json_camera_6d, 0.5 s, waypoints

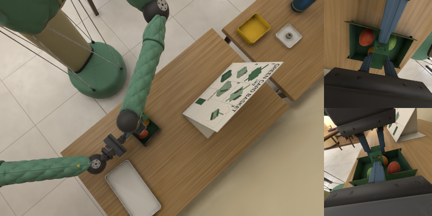R -159 118 882, 65 -64 41, 73 68 -10, 0. L -119 75 881, 4 11 99, -73 -67 11, 33. Camera 1759, 0 -16 -99
{"right": {"position": [-0.159, 0.118, 0.882], "rotation": [0.219, -0.366, -0.904, 0.728, 0.678, -0.099], "gripper": 0.000}, "left": {"position": [-0.119, 0.075, 0.881], "rotation": [-0.677, 0.734, -0.056, -0.735, -0.670, 0.107], "gripper": 0.033}}

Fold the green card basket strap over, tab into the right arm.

{"right": {"position": [-0.175, 0.133, 0.875], "rotation": [0.220, -0.367, -0.904, 0.727, 0.679, -0.099], "gripper": 0.000}, "left": {"position": [-0.120, 0.075, 0.880], "rotation": [-0.677, 0.733, -0.060, -0.735, -0.670, 0.106], "gripper": 0.023}}
